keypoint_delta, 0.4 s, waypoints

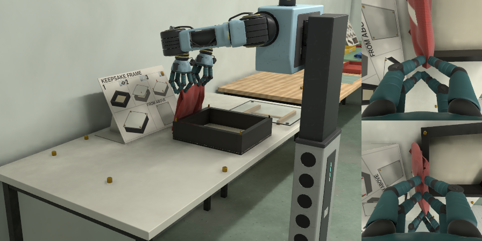R 86 431 1980, -20 97 -15, 79 7 -61, 1, tips 19 -7 129, 19 10 129, -19 8 132, -19 -7 132. L -4 437 1863, -7 100 1, 78 6 -62, 1, tips 18 17 129, 19 0 130, -19 -5 132, -19 4 132. Base. Camera 1446, 0 30 96, 100 0 0

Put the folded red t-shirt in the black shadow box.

R639586402468488526460494533t499527482i500462470m500455461r500543461 L640586402455494533463488527t501472485i500537465m500543462r500457460 B500500500
